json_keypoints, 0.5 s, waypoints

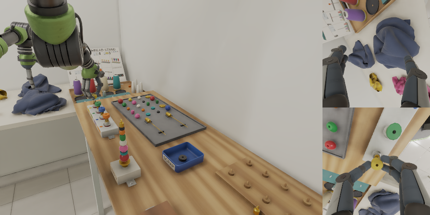R 524 110 91, 0 0 -100, -100 8 0, 19, tips 0 -18 145, 12 18 146, -12 17 146. L 520 467 148, 49 27 -83, -80 -25 -55, 126, tips 0 75 145, 12 -74 147, -12 -74 147. Base. Camera -157 -542 419, 84 37 -40, 41 -91 1
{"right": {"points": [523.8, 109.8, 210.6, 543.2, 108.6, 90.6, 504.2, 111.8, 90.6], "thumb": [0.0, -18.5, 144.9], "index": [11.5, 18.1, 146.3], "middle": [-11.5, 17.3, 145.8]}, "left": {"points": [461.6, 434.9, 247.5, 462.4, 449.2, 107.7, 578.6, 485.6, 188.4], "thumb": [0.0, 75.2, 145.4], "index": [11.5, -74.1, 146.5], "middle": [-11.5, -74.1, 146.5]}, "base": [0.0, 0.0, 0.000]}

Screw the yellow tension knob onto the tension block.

{"right": {"points": [523.4, 105.0, 202.6, 535.4, 104.8, 82.6, 511.6, 106.8, 82.6], "thumb": [0.0, -9.2, 141.9], "index": [11.5, 11.3, 144.3], "middle": [-11.5, 8.5, 142.3]}, "left": {"points": [461.5, 433.6, 247.9, 462.5, 448.3, 108.2, 578.6, 484.3, 189.2]}, "base": [0.0, 0.2, 0.000]}
